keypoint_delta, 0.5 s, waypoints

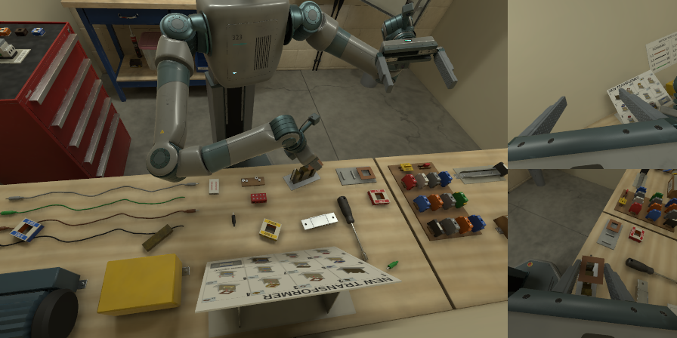R 255 655 510, 56 79 25, 42 0 -91, 56. L 436 330 510, -9 7 -99, -97 22 10, 128. Base. Camera 775, 5 82 57, 100 -6 0

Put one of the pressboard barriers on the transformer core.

R489535499498500498497501507 L501500500501501500501501501 B500500500
